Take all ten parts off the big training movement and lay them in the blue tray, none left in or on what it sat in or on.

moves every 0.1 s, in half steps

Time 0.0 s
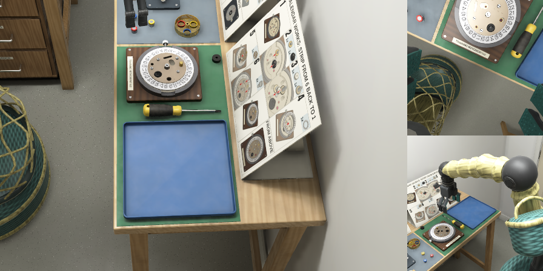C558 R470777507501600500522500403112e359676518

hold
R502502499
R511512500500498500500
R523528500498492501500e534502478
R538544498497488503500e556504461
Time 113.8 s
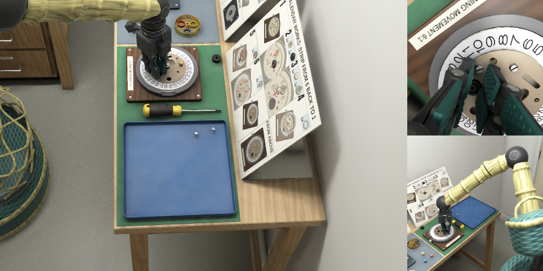C558 R485834506505600495572500569014e414706440

hold
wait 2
R495498498500538500500e495486519
R492498495498578501503
R489496498498592501500
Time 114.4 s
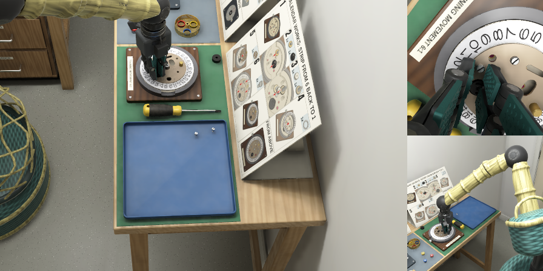C558 R484834505503600494589501545015e413703445

R485496499497596499500
R485498499497598499500e483466567
R485500501500596500500e486472563
R489500504500596500500e483474568
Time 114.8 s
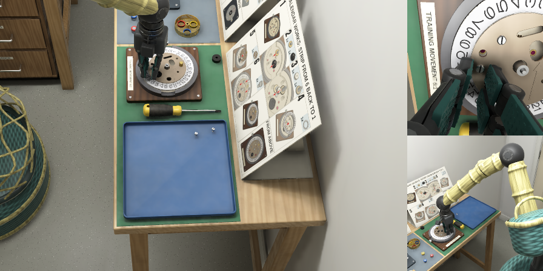C558 R481834505499600493598500482017e409695460

R488498509498598501500e485476572
R489498511498596501500
R491500510498596501500
R494500511500596500500
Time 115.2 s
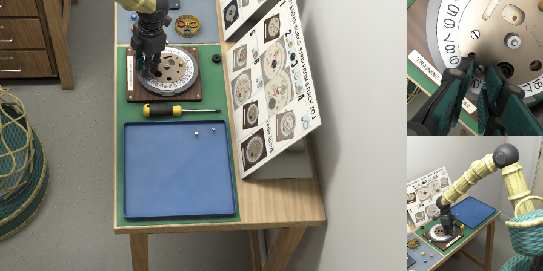C558 R478834507494600496552500414017e406691476

R494498513500596500500
R497498514498596501500
R501500515498598501500
R503502514497596499500
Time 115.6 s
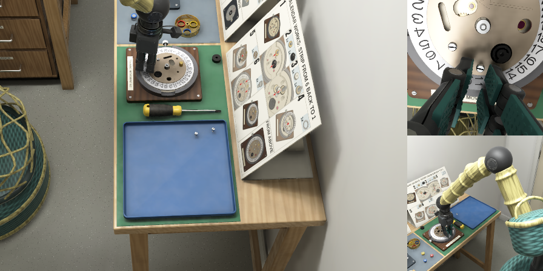C558 R478834510493600502479500402017e403689493

R505504513499596498500
R507504512500596500500
R510502509500590500500
R506502504500556500500
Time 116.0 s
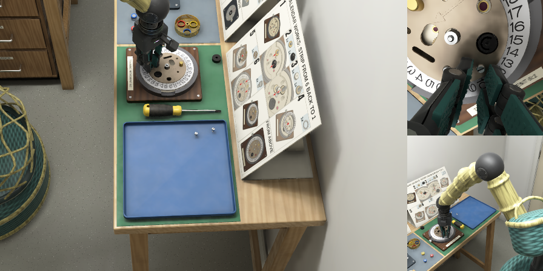C558 R479834512495600505424500435017e400690509

R501502502500518500500
hold
hold
R500502500500498500483
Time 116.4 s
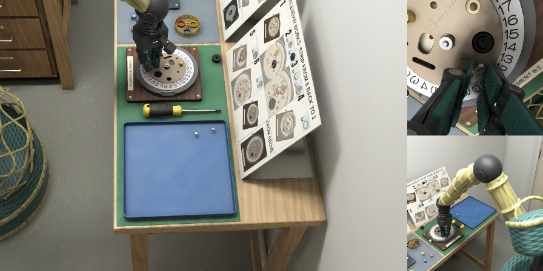C558 R480834513496600506415500448017e400690511

R497502499500490500500
R494502496500454500500
R493500492501416502500
R491500488501398502500
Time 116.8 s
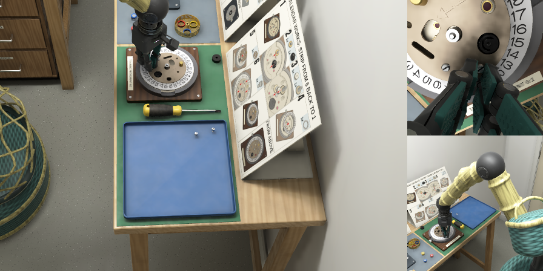C558 R479834512494600504437500423008e401689504

R495500487502394499500
R497500486502392499500
R501500487503394501500e517506410
R503500486501394502500e519510409
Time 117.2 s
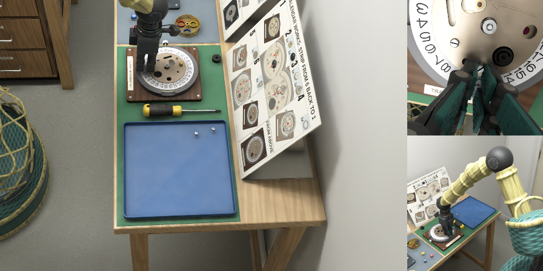C558 R478834508493600499512500401008e404689486

R506500487502394499500e516514414
R509500490502394499500e515518417
R512500491503394501500e518522418
R512500493503394501500e520526417
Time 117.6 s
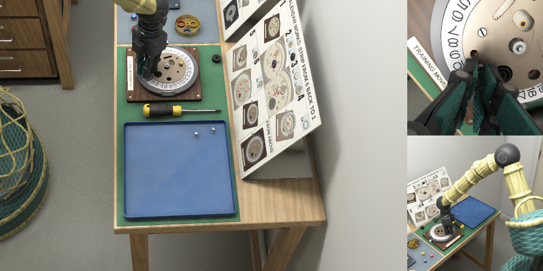C558 R479834505495600494580500440008e408693468

R514500497502394499500e519530416
R515500499502394499500e518534418
R516500502503394501500
R515500505503394501500
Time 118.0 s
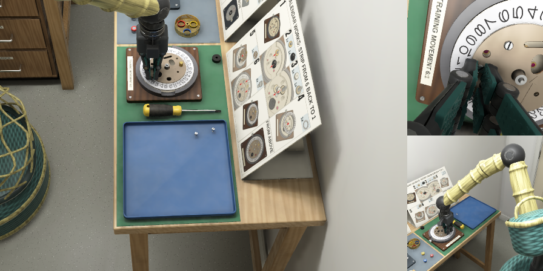C558 R482834505500600492600501507008e412700451

R514500508504400499500
R509500507504426499500
R505500507502456499510
R501498504500480500506
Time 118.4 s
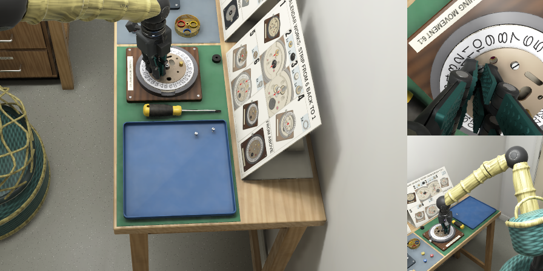C558 R485834506504600494576500565008e414706440

R499498503500500500500
R495498498502538499500e493488516
R490496495500574500503
R486496497498592501500
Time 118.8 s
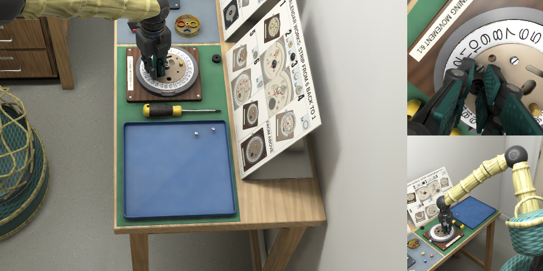C558 R484834505504600494585500553014e413703444

R487498499500596500500
R487500499500598500500e484468564
R487498501498598501500e485470568
R487498505498596501500e485472572
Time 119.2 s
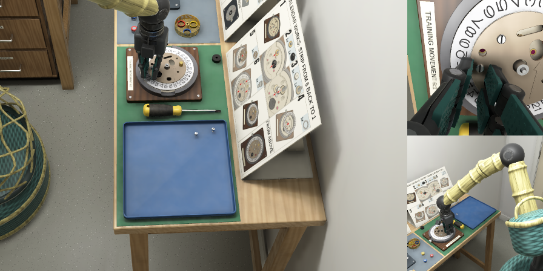C558 R481834505498600494596501473017e409696459

R487498509498596501500e485474572
R488500509498598501500e486478574
R491500510498598501500e485482572
R494500513498596501500
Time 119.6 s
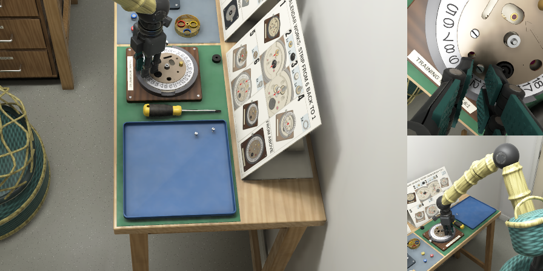C558 R478834507494600497551500414017e406691476

R495498515498596501500
R497498514499596498500
R501500513499596498500
R502502512500596500500
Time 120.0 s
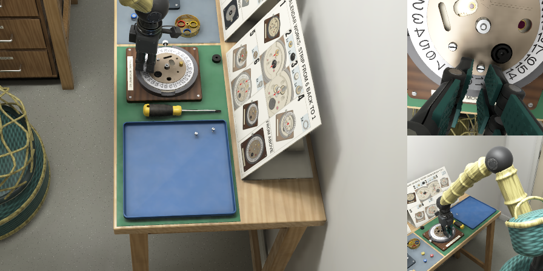C558 R478834510493600501479500402017e402689492

R507504512498596501500
R509504512498596501500
R509502512500590500483
R504502505500554500500
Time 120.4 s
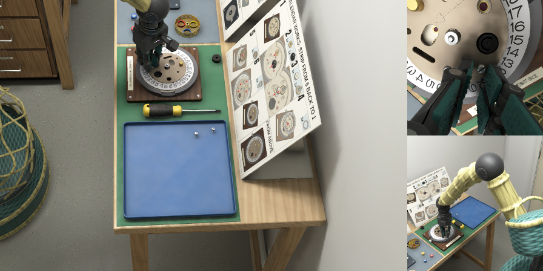C558 R480834513496600506419500441012e400690509

R500502500500508500500
R496500495500456500500
R492500490502416499500
R493500488502398499500
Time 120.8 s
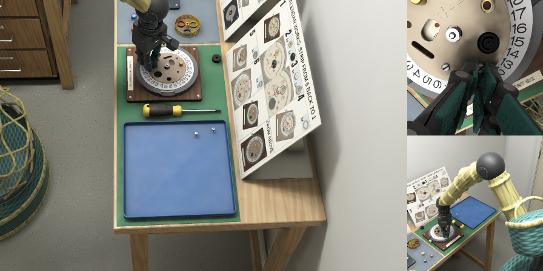C558 R478834512494600504436500423008e401689503

R495500487502392499500
R499500485502392499500
R501500487502392499500e517506410
R505500485502392499500e519510409
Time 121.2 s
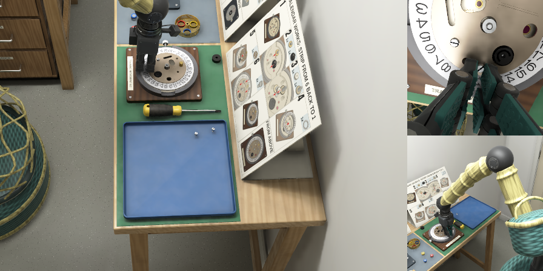C558 R478834508493600499511500401008e404689486

R508500486503392501500e518514414
R511500489502392499500e517520416
R512500491502392499500e517522416
R513500495502392499500e519526416
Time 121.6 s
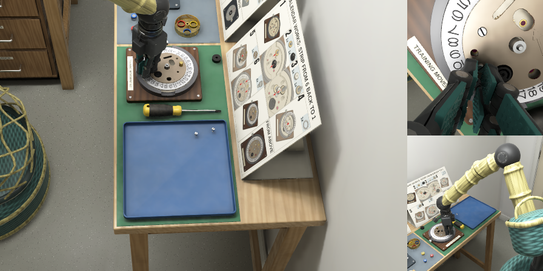C558 R479834505495600494580500440008e408693468

R514500497502392499500
R515500501503392501500
R516500502503392501500
R516500507504392500500
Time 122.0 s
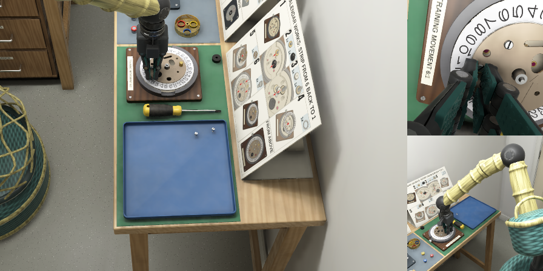C558 R482834504500600492600501506008e412700451

R512500508504398499500
R508500510504424499500
R505500507502454499510
R502498506502478499506
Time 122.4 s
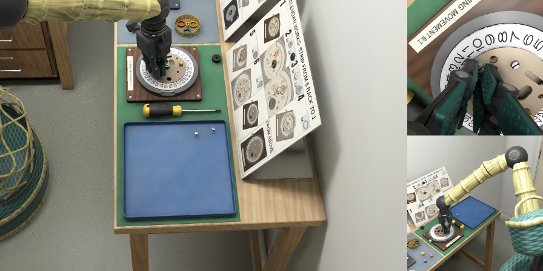C558 R485834505504600494576500565008e414706440

Re502510484
R498498501500498500500
hold
hold
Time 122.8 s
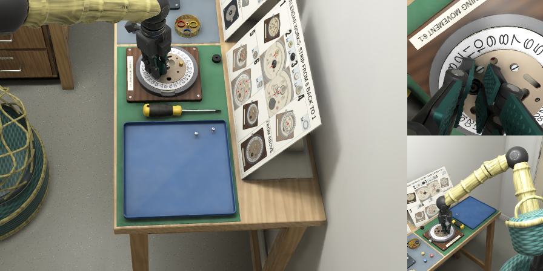C558 R485834506505600495572500569014e415707439

hold
R500500500
hold
hold
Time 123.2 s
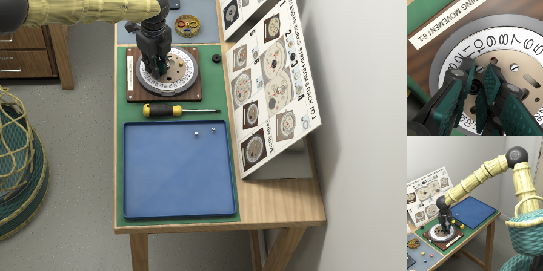C558 R485834506505600495572500569014e415707438

hold
R495498498500538500500
R490496495500578500503
R486496497498592501500
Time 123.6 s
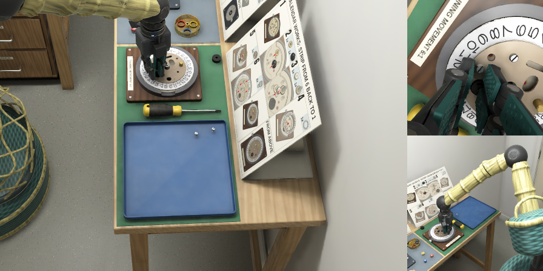C558 R483834505502600494593500537017e413703444

R487498499498596501500
R487500499498598501500e485468566
R487500501500598500500
R487498505500596500500
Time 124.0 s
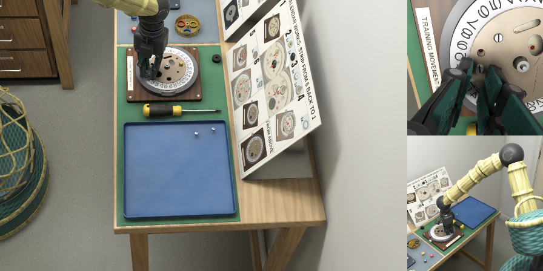C558 R481834505498600494596501473017e409696459

R488496507498596501500
R489498511498596501500
R492500512498596501500
R492500512498598501500
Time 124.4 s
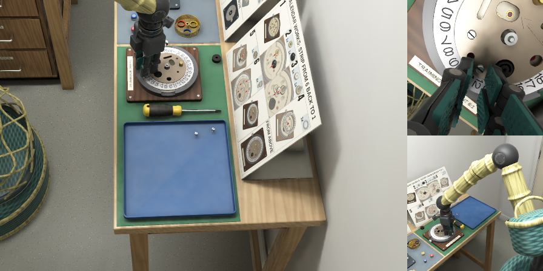C558 R478834507493600497543500410017e406691475

R494500513498596501500
R499500513500596500500
R501500515499596498500e487494567
R503502514498596501500e489498571
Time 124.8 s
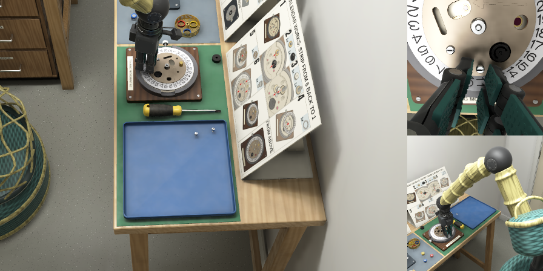C558 R478834510493600502470500405017e403689491

R505502513498596501500e491502572
R509502512500596500500e489504573
R508502510500590500483e491506570
R504502505500554500500e494504541
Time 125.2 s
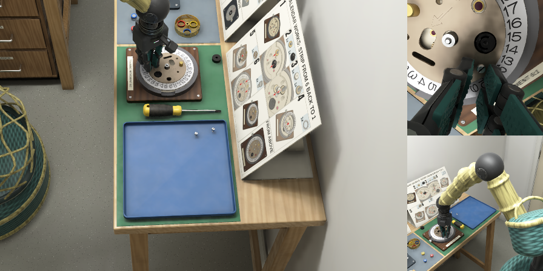C558 R480834513496600506417500445010e400690507

R500502500500508500500
R496500495500456500500
R493500492500418500500
R494500490502412499500
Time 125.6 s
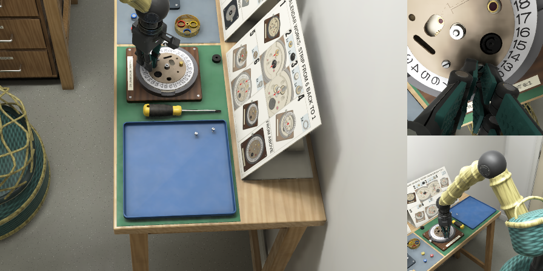C558 R478834511494600504443500418008e401689503

R496500491502428499500
R499498496500458500500
R502496499
R503494501
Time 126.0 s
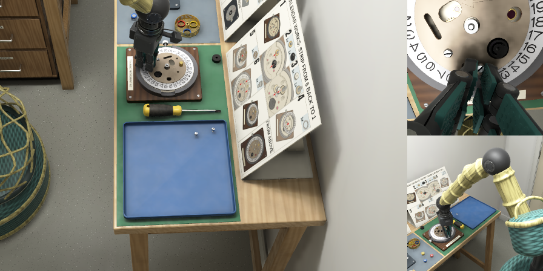C558 R478834510493600502465500406008e402689495

R503492501
hold
hold
hold
R500484500
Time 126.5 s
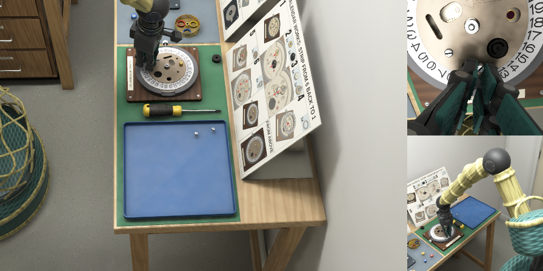C558 R478833510493600502465500406008e402688495

R503468497499498498500
R509460479500492500500
R520460458500488500500
R537468430500484500500
